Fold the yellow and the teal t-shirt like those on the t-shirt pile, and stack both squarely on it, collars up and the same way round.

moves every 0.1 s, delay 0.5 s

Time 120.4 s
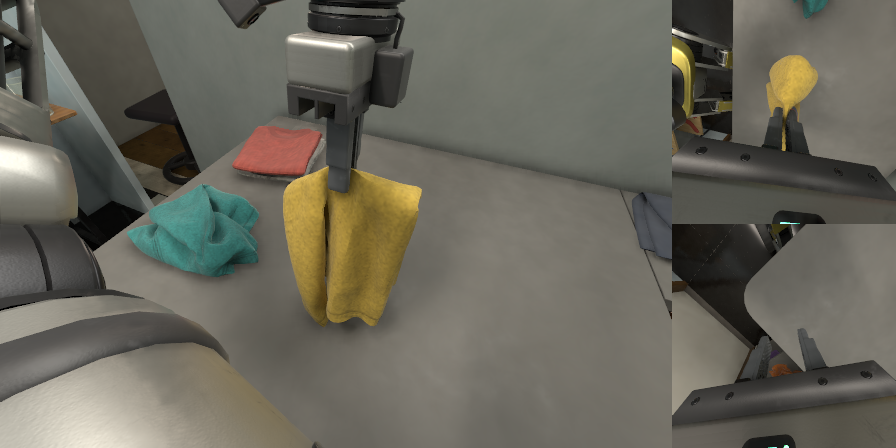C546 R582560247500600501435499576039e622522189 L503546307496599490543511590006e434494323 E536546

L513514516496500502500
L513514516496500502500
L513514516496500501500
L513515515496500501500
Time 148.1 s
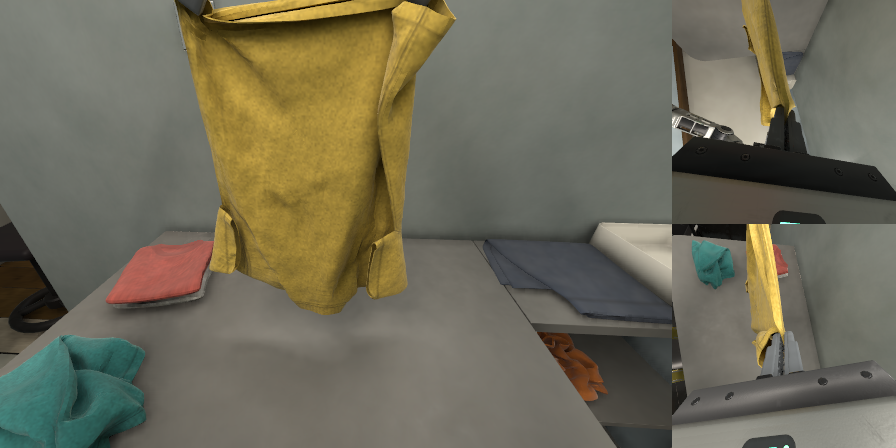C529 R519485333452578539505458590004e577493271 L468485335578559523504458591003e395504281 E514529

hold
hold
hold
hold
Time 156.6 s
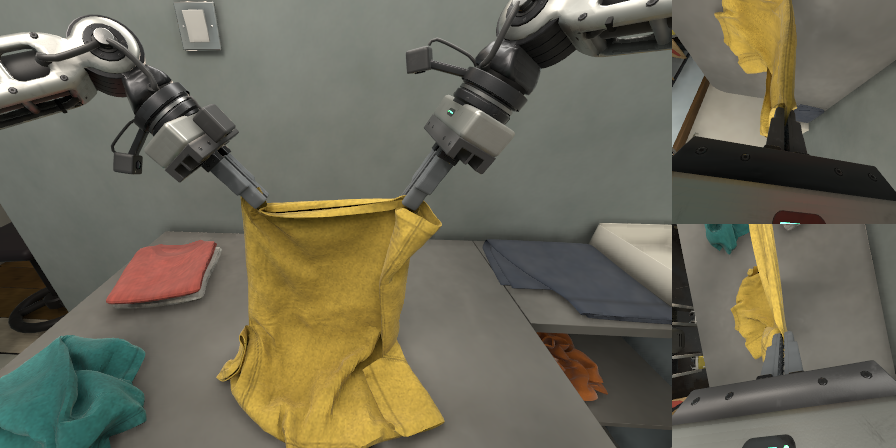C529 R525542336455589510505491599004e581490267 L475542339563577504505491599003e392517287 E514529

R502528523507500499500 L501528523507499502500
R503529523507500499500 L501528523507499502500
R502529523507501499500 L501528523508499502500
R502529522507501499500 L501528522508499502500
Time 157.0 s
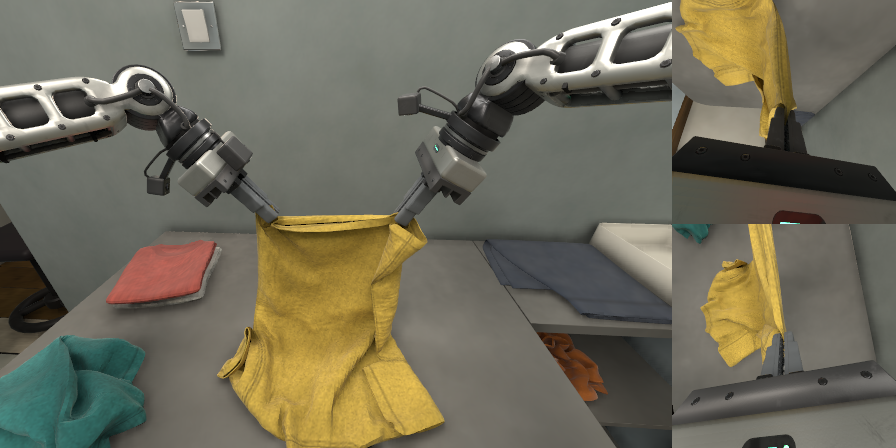C529 R525553347456588519505481598004e579495272 L476553349562578512505481598003e394519290 E514529

R502528522507500499500 L501528522507499502500e508504508
R502528522507500499500 L501528522507499502500
R501529522507500499500 L500528522507499502500
R501528522506501499500 L500528522507499502500
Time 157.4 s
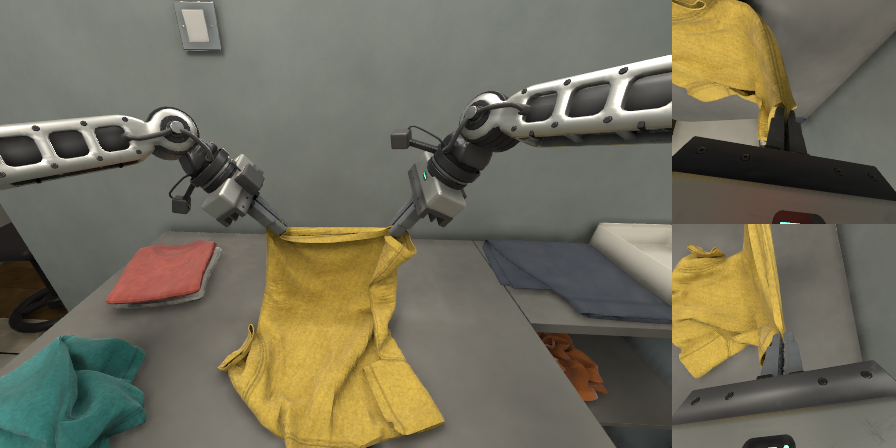C529 R526564357457586528505471595004e578503277 L477564359559578521504471596003e397522294 E514529

R501528522506501499500 L501528522507499502500
R502528522507501499500 L501528522507499502500
R502528521506500499500 L501528522507499502500
R502527522506500498500 L501528522507498502500
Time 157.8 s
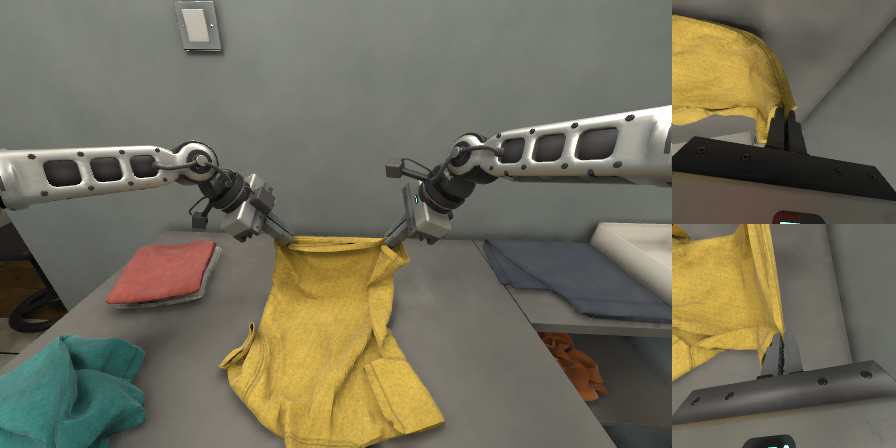C529 R526575367458583537504461592004e576513282 L478576369557576530504461592003e401525298 E514529

R501526522507501498500 L501527522506498502500
R501523521506501499500 L500524521506499501500
R502519519505500499500 L500520519506499501500
R501513514504500500500 L500514514504499501500
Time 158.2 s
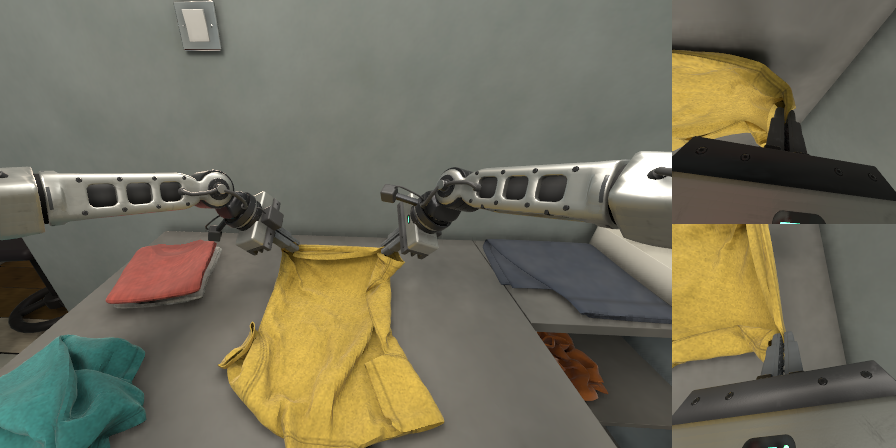C529 R527586375459580545505453588004e573522286 L478586378555575537504453588003e405528302 E514529

R501508510503501500500 L500508509502499500500
R502505507e464526496 L500505507502500500500
R501504502e468521495 L499504505
Re486509496
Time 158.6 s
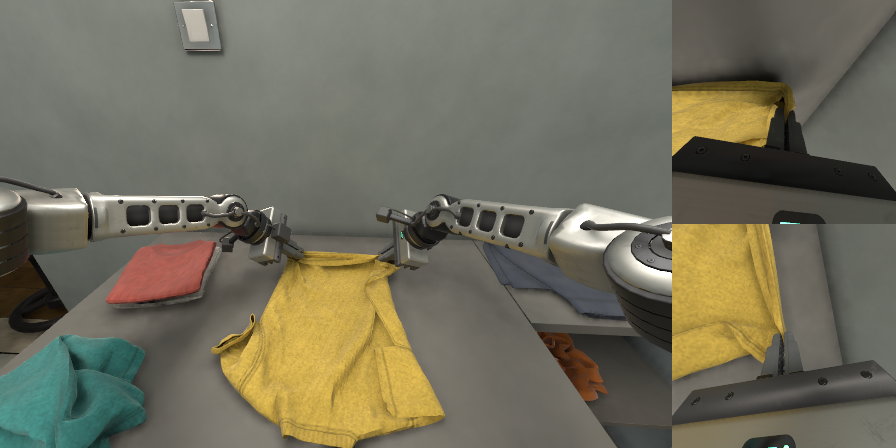C529 R527598386461576552504445583004e562540289 L479598388553572546504444583003e412536307 E514529

R501498501501500500500
R501500501
hold
hold
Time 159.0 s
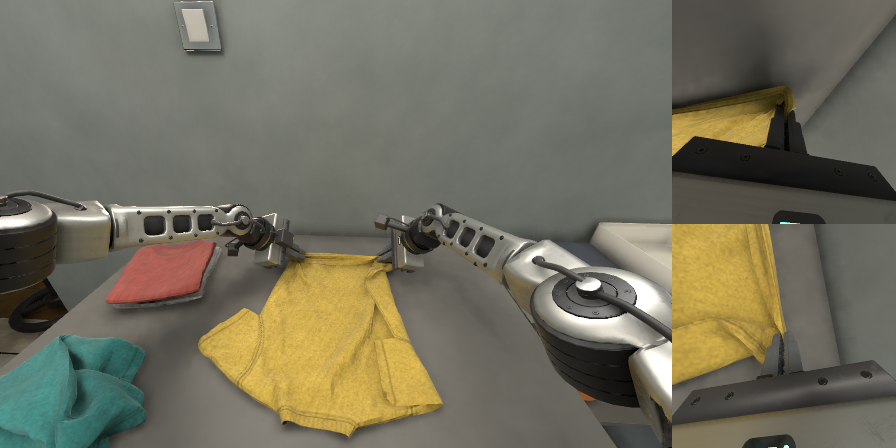C529 R527601389461574555504442581004e550550288 L479601393552570548504441581003e415539308 E514529

E500501
E498515
E494541
E490570
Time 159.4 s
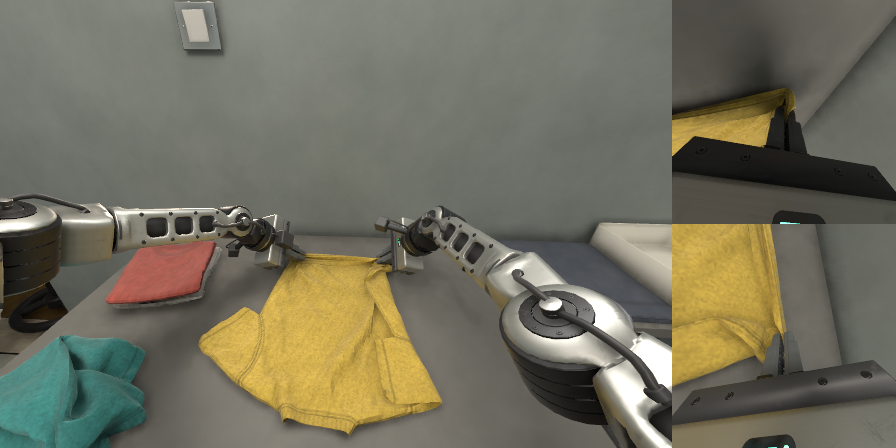C529 R527602389460574555504442581004e550551288 L479602393552570548504441581003e415539308 E514529

E488585
E489579
E493552
hold
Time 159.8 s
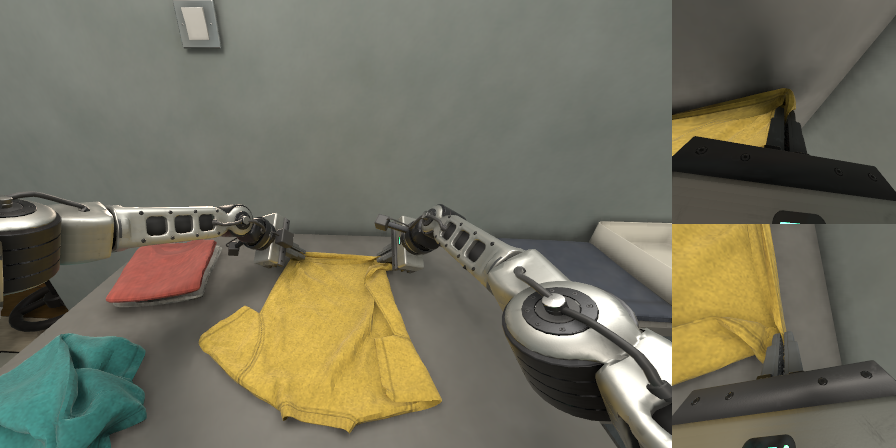C531 R527601390460574555504441581004e550550288 L478601393552570549504441581003e414539308 E514530

hold
hold
hold
hold
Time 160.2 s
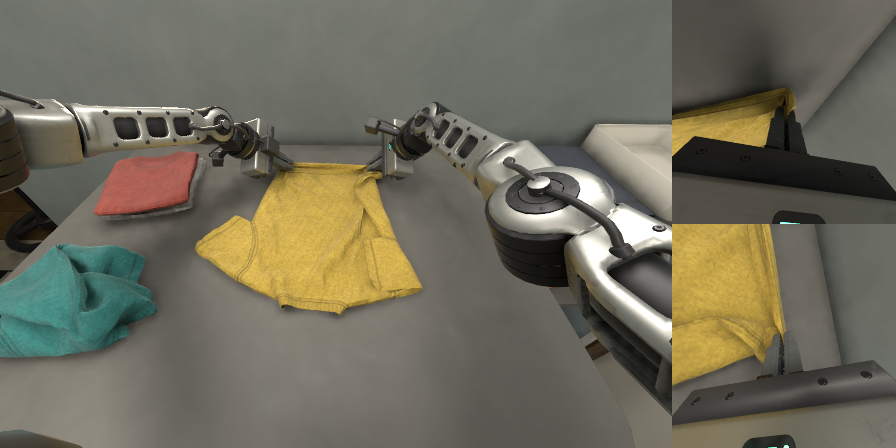C550 R519593394458574553500442581004e547542294 L470594395550570551500441581003e410531307 E511549

hold
R500499501500500500526e505495501 L500499500500500500527
Re514490503
R501498501 L500498499
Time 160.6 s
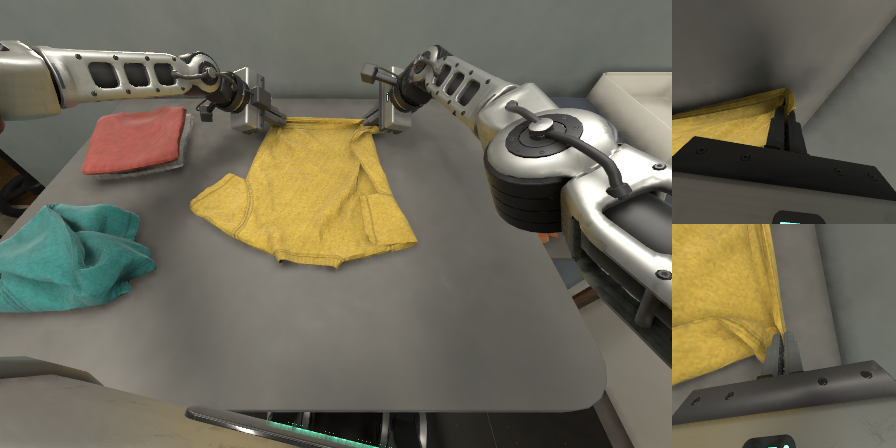C553 R518592395457574553499442581004e546541295 L469592395549570551499441581003e410530307 E511553

R501500500 L500500498
R499499500e503496500 L500499499
R499499499e510493500 L500499499
hold
hold
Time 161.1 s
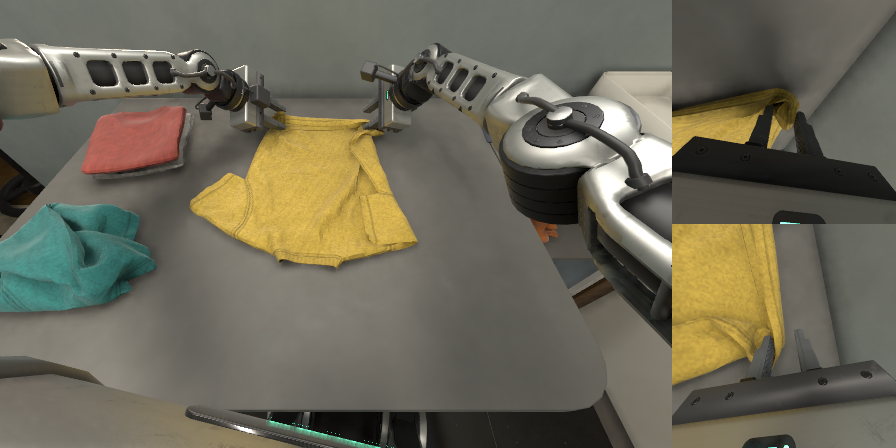C553 R518591395458574553500441581030e550539296 L469592395549570551499441581030e409529307 E511553

hold
hold
hold
R501490500 L498491500
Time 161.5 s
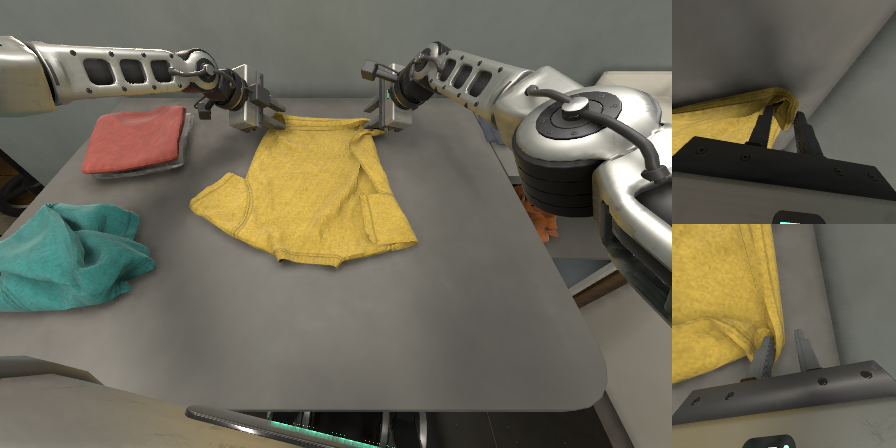C553 R518591395457573553500441581030e552537296 L469591395549570551499441581030e409529307 E511553

R502480500 L496481499
R506470498 L493471498
R507466496499500499500 L492466497
R511467492496501497500 L492467494496499502500
R513472487491502495497 L493472489491499504497
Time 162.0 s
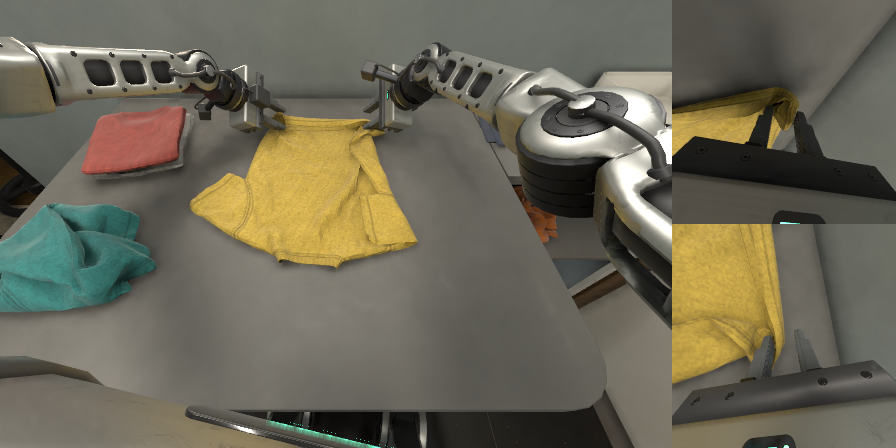C553 R518590395457574553499442581030e554536296 L469590395549570551499441581030e409528306 E511553

R515477480488502494500 L495477483488499505500
R517481471486502493500e515471494 L496480477486498505500
R520483463486502493500e525470490 L496483471486498505500
R520484458487502493497e528468486 L497485466487498505497
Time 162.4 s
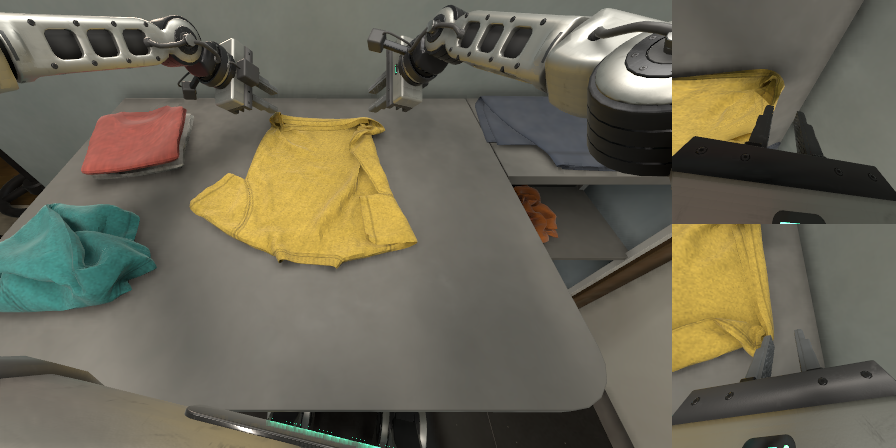C553 R521576393460576551499444583030e562522296 L466577393548572550499443582030e405521304 E511553

R520487455488502493500e526467483 L497487464488499505500
R520490454489502494500e526471481 L498489464489499504500
R520492453489502495500e526477481 L498492463490499504500
R519493453490501495500e528484481 L498493463490499504500
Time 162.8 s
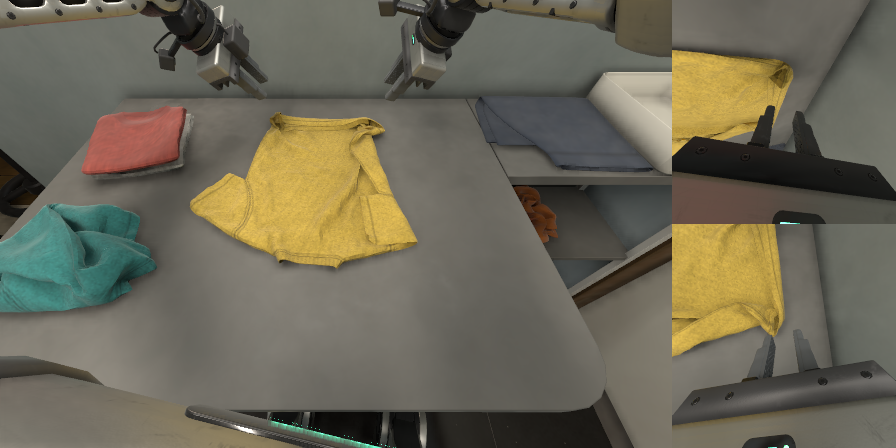C553 R528568383468586539497458591027e565513295 L464568385542582538501458591027e405515303 E511553

R519494453491501495500 L498494463491499503500
R519496453491501496497 L499495463491499503497e492491489
R519497453491501496500 L499496463492499503500
R519498454492501496500e525494478 L500497463492500503500
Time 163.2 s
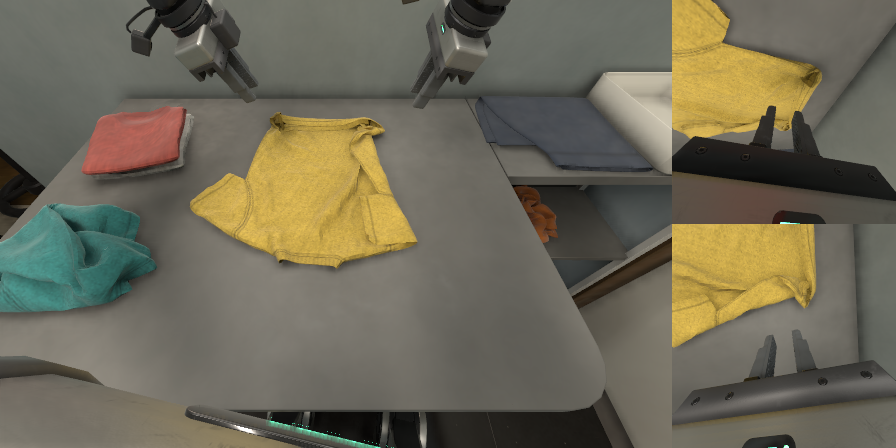C553 R537563364478594524497475597024e578499288 L463563369536590524501474597024e402508298 E511553

R517498457493501496500e524498479 L500499466493500503500
R515499462493501497500e519496481 L500499470494499502500
R512500469494500498500e514496485 L500499476495499502500
R509500477496500498500e512501489 L500500482496500502500
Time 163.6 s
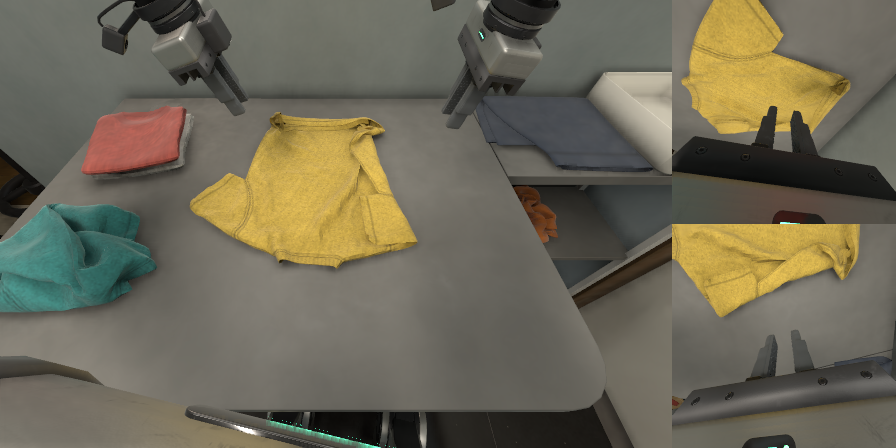C553 R546560341486598511498489599021e592490276 L462560351530595511500489599021e396504292 E511553

R505500488 L500500491
L500500497499500500500
R499500500
hold
